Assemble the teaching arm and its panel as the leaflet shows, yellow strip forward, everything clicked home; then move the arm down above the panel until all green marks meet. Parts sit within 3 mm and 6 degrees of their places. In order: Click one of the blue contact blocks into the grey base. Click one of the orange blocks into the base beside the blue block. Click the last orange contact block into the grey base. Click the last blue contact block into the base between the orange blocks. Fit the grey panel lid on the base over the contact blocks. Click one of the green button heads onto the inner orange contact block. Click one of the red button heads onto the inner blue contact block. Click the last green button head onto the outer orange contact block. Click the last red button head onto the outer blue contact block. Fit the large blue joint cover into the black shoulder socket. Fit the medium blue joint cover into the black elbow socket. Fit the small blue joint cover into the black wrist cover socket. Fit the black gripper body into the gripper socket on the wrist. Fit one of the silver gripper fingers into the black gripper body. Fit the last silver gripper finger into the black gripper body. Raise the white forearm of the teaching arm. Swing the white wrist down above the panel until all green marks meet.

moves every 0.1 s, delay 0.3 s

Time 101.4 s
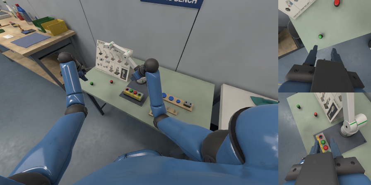C553 R489624377458578545571498571036e532638301 L386639390492593536549535420047e418616302

R500500499 L472511490506484497500
L472510490505483497500
L472511490505483497500
L472511490506483497500
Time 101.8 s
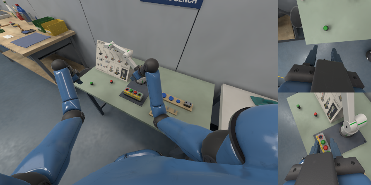C553 R489624377458578545571498571036e532638301 L375644387487591540567538436047e414621296

L472511489506483497500
L472510489506483497500
L472511489505483497500
L472510488505483497500
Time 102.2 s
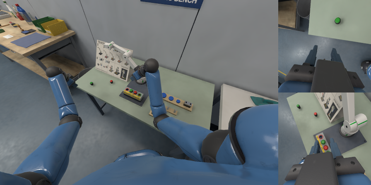C553 R489624377458579545571498571036e532638301 L362649382481588544583539459047e410625291

L473510488506483497500
L472511488506483497500
L473510489506484497500
L476509489505486497500
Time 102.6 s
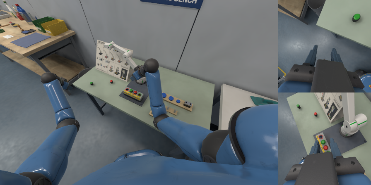C553 R489624377458578545571498571036e532638301 L348654376472585545593536490047e407627287

L480508491504488498500
L485505493503491499500
L492503496502494499500
L497500498
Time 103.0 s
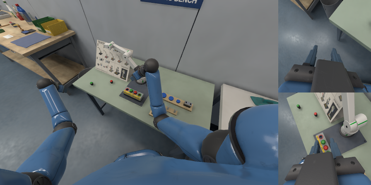C553 R489624377458579545571498571036e532638301 L339658372467583545594532510047e405628284

hold
hold
L500500500
B500498496
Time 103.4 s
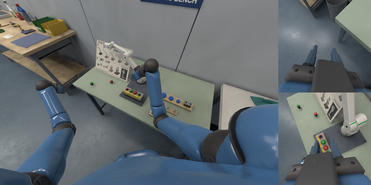C553 R489624377458578545571498571036e532638301 L336659371465582545594531515047e404628283

B502492484
B505484467
B507477453
B509472443
B509469437
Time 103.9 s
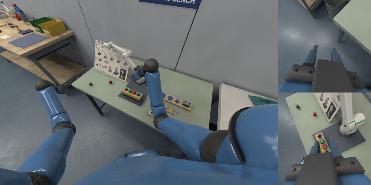C553 R489624378458579545571497571036e536638302 L337659372466582545594531515047e408628286

B509469437
B508472441
B506477450
B504483464
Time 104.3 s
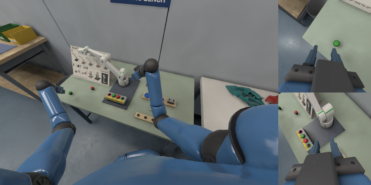C553 R489624377458579545571498571036e531638301 L336659371465583544594531515047e404628282

B503491480
hold
hold
hold
